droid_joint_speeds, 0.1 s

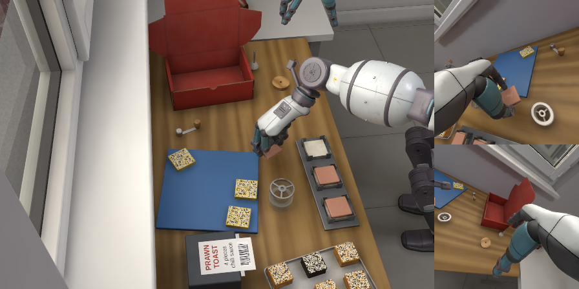R joints 152 19 -78 100 80 -100 79, 685 106 250, 0 0 -100, 100 0 0, 119, tips 21 -14 152, 30 130 154, 6 130 155. L joints 7 125 30 107 78 -71 88, 763 460 79, 3 2 -100, -71 -70 -4, 31, tips 22 -22 153, 22 -92 154, 9 -54 85. Torso joints 269. Base. Camera 767 1375 1182, 10 -63 -77, -99 -14 -1

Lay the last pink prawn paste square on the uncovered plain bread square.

[0.00, 0.00, 0.00, 0.00, 0.00, 0.00, 0.00, 0.00, 0.000, 0.000, 0.000, 0.000, 0.000, 0.000, 0.000, 0.000, 0.000, 0.45, -0.46, -0.11, 0.59, -0.14, 0.02, -0.45, 0.86, 0.000, 0.000, 0.000, 0.000, 0.000, 0.000, 0.000, 0.000, 0.000, 0.000, 0.000, 0.000, 0.00]
